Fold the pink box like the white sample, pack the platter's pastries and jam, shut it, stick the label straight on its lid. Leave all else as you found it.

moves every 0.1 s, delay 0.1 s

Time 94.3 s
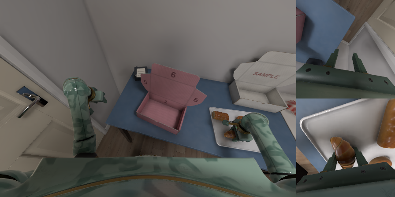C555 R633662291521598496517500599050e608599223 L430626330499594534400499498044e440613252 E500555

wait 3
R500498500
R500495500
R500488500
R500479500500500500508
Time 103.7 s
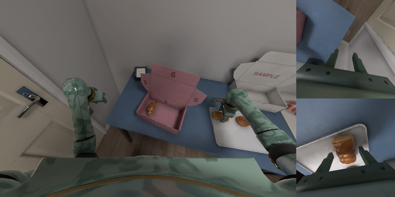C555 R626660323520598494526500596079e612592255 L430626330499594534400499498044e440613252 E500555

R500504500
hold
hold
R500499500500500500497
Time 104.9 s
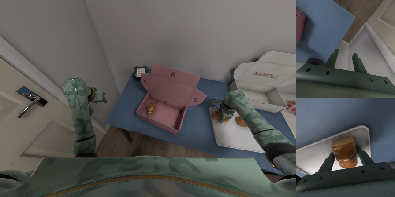C555 R626662323520598495526500596069e611593256 L430626330499594534400499498044e440613252 E500555

R500499500500500500497
hold
R500500500500500500497
hold
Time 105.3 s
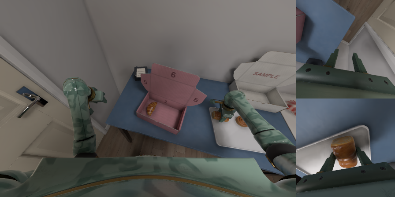C555 R626662323520598495526500597063e611593255 L430626330499594534400499498044e440613252 E500555

R499500500500500500497
hold
hold
R500499500500500500497
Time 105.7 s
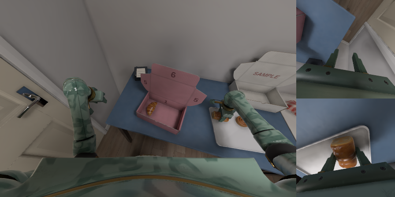C555 R626662323520598494526500596057e611593256 L430626330499594534400499498044e440613252 E500555

hold
hold
hold
R500500499500500500497
R500499499500500500496
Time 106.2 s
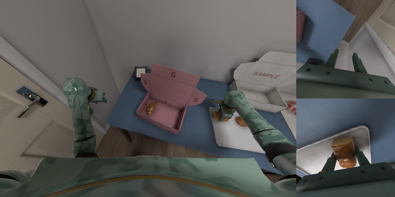C555 R626662323520598494526500596055e611593256 L430626330499594534400499498044e440613252 E500555

R500498500500500500508
R500496500
R500488500500500500508
R500478499
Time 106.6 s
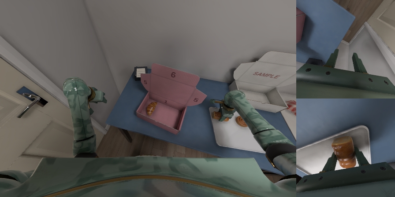C555 R626662323520598494526500596053e611593256 L430626330499594534400499498044e440613252 E500555

R500461499
R498447498
R489445491500494500500
R478454482500486500500
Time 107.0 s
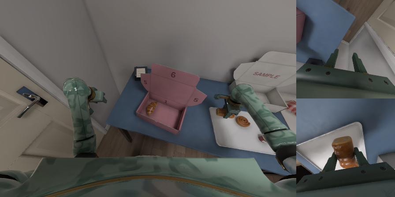C555 R625646323520598495526500597052e616589253 L430626330499594534400499498044e440613252 E500555

R465473472499480500500
R456489465499477500500
R451498462499476501500
R450500462499475501500e503500476
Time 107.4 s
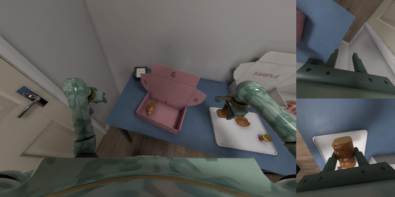C555 R612633312522598501500499600051e624583243 L430626330499594534400499498044e440613252 E500555

R449501462499475501500
R450501466499475500500
R457501488499475500500
R463500513499475501500e481521518
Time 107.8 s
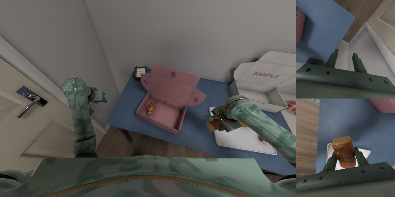C555 R591633296520598508463500593052e624583235 L430626330499594534400499498044e440613252 E500555

R462500532500475501500e473527531
R457500540500475500500e467527539
R451499539500475500500e463523542
R446498535501476500500e461519539
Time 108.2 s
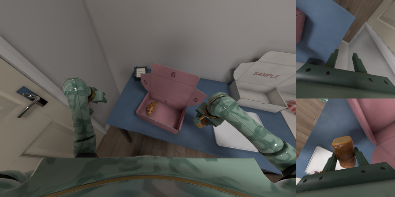C555 R574634307515598514432500573052e613593247 L430626330499594534400499498044e440613252 E500555

R445499532501477500500e459516537
R445499531501480501500e457512536
R444499531500488501500e454507535
R444499531e450503535
